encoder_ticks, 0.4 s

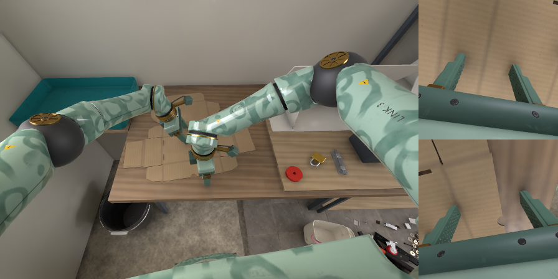R joints 91 10 -123 93 -121 67 -20, 425 -36 18, 4 0 -100, -100 -2 -4, 93. L joints 79 3 -105 38 -85 63 -80, 589 17 18, 0 -37 -93, -100 -1 0, 69. Torso joints 319. Base. Head -9 54. Camera 145 -11 585, 57 -9 -81, -15 -99 0
3087,2166,653,3108,675,2806,1817,93,2946,2083,856,2483,1076,2764,1136,69,319,0,0,2048,1949,2667

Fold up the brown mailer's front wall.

3075,2161,651,3090,673,2798,1812,93,2949,2109,842,2573,1054,2728,1216,69,318,0,0,2048,1949,2667
